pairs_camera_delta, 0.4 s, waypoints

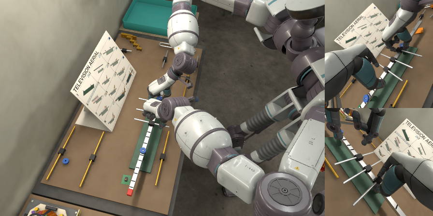R -23 -29 1287, -6 60 80, -97 14 -17, 15, tips 21 32 153, 23 79 154, 9 56 79. L -33 56 1148, -4 60 80, 73 56 -38, 32, tips 22 -22 153, 22 -94 154, 9 -55 92. Base. Camera 1119, 5 -59 -80

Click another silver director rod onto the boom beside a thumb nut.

R: position x=+0 y=+11 z=+13 rotation rx=-0.1 ry=+0.0 rz=+0.0 grip=-15 thumb thumb_x=+8 thumb_y=+41 thumb_z=-16 index index_x=+8 index_y=-38 index_z=-17 middle middle_x=+0 middle_y=-1 middle_z=+1 | L: position x=+0 y=+0 z=+0 grip=+1 thumb thumb_x=+0 thumb_y=+0 thumb_z=+0 index index_x=+0 index_y=+0 index_z=+0 middle middle_x=+0 middle_y=+0 middle_z=+0 | base forward=+0 left=+0 turn_left=+0.0
